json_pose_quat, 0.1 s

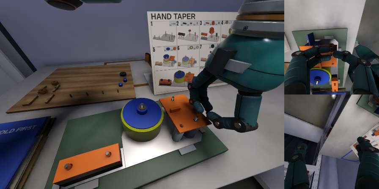R 344 -250 275, 32 -12 -94, 35 94 0, 126, tips 0 -75 146, 12 74 147, -12 74 147. L 360 -20 92, -1 0 -100, -78 -63 1, 4, tips 0 11 129, 12 -11 131, -12 -9 130. Base. Head 28 40. Camera 183 40 255, 68 36 -64, 47 -88 0
{"right": {"position": [0.344, -0.250, 0.275], "rotation": [0.169, 0.175, 0.969, -0.033], "gripper": 0.126, "thumb": [0.000, -0.075, 0.146], "index": [0.012, 0.074, 0.147], "middle": [-0.012, 0.074, 0.147]}, "left": {"position": [0.360, -0.020, 0.092], "rotation": [0.003, 0.902, -0.432, -0.004], "gripper": 0.004, "thumb": [0.000, 0.011, 0.129], "index": [0.012, -0.011, 0.131], "middle": [-0.012, -0.009, 0.130]}, "base": [0.000, 0.000, 0.000], "head": [0.487, 0.697]}

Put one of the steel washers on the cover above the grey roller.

{"left": {"position": [0.359, -0.019, 0.099], "rotation": [0.003, 0.876, -0.483, -0.004], "gripper": 0.002, "index": [0.012, -0.009, 0.130]}, "head": [0.487, 0.696]}
